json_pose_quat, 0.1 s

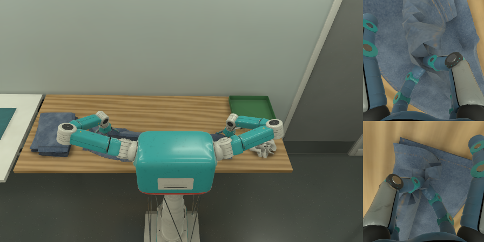R 359 -373 88, 15 -1 -99, -86 50 -13, 0, tips 0 -7 120, 75 0 122, 0 6 118, -82 0 120. L 369 451 122, 27 1 -96, 95 14 27, 0, tips 0 9 120, 76 0 122, 0 -5 118, -75 0 122. Base. Camera -1010 53 1643, 70 -5 -71, -3 -100 4
{"right": {"position": [0.359, -0.373, 0.088], "rotation": [0.063, -0.500, 0.863, -0.040], "gripper": 0.000, "thumb": [0.000, -0.007, 0.120], "index": [0.075, 0.000, 0.122], "middle": [0.000, 0.006, 0.118], "ring": [-0.082, 0.000, 0.120]}, "left": {"position": [0.369, 0.451, 0.122], "rotation": [0.101, 0.650, 0.747, 0.094], "gripper": 0.000, "thumb": [0.000, 0.009, 0.120], "index": [0.076, 0.000, 0.122], "middle": [0.000, -0.005, 0.118], "ring": [-0.075, 0.000, 0.122]}, "base": [0.000, 0.000, 0.000]}

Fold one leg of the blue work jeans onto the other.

{"right": {"position": [0.345, -0.375, 0.075], "rotation": [0.071, -0.511, 0.856, -0.045], "thumb": [0.000, 0.017, 0.100], "index": [0.076, 0.000, 0.122], "middle": [0.000, -0.025, 0.088], "ring": [-0.085, 0.000, 0.117]}, "left": {"position": [0.358, 0.453, 0.105], "rotation": [0.106, 0.656, 0.740, 0.101], "thumb": [0.000, -0.015, 0.100], "middle": [0.000, 0.025, 0.089]}}
